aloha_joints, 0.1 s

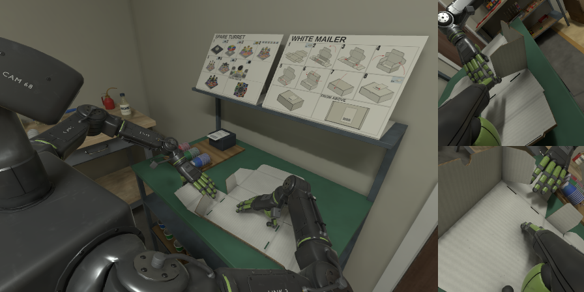R joints 56 37 -56 75 90 -75 -62, 532 -176 876, 2 -6 -100, 4 100 -6, 96, tips 15 19 106, 26 140 101, 1 153 102, -17 145 97, -37 122 87. L joints 96 38 -125 84 -28 39 92, 503 119 895, 6 -12 -99, 5 99 -12, 96, tips 16 -17 107, 26 -140 100, 4 -150 106, -17 -142 101, -37 -121 87. Torso joints 454. Base. Camera -3 -370 1501, 72 50 -48, 57 -82 -1
[1.672, 0.660, -2.180, 1.466, -0.496, 0.673, 1.598, 1.00, 0.016, -0.017, 0.107, 0.026, -0.140, 0.100, 0.004, -0.150, 0.106, -0.017, -0.142, 0.101, -0.037, -0.121, 0.087, 0.974, 0.647, -0.981, 1.314, 1.564, -1.304, -1.083, 1.00, 0.015, 0.019, 0.106, 0.026, 0.140, 0.101, 0.001, 0.153, 0.102, -0.017, 0.145, 0.097, -0.037, 0.122, 0.087, 0.454, 0.000, 0.000, 0.000]

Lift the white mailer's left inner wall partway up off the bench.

[1.820, 0.536, -2.309, 1.504, -0.564, 0.631, 1.797, 1.00, 0.016, -0.018, 0.107, 0.026, -0.140, 0.100, 0.004, -0.150, 0.106, -0.017, -0.141, 0.101, -0.037, -0.121, 0.087, 0.964, 0.628, -1.008, 1.280, 1.543, -1.310, -1.095, 1.00, 0.016, 0.018, 0.106, 0.026, 0.139, 0.102, 0.004, 0.144, 0.111, -0.017, 0.146, 0.096, -0.037, 0.122, 0.087, 0.454, 0.000, 0.000, 0.000]
